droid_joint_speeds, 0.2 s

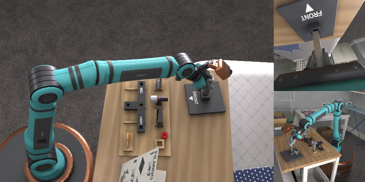R joints -11 11 95 -13 35 20, 891 130 127, 64 -1 -77, 2 100 1, 20. Camera 502 -669 1482, 4 51 -86, 99 -11 -2

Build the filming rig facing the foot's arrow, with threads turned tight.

[0.00, 0.01, 0.03, -0.01, -0.04, 0.02, 1.00]
